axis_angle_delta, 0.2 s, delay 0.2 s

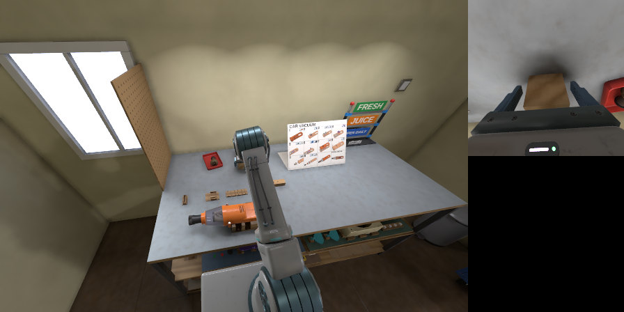R 747 -57 812, 39 -4 -92, 7 100 -1, 99. Base. Head -10 40. Camera 7 136 1527, 75 -13 -64, -17 -99 0

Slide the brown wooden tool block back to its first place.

position: -1.3 0.1 1.4; rotation: 0.16 0.99 -0.01 2.5
base: 0.0 0.0 0.0
head: -0.1 0.0
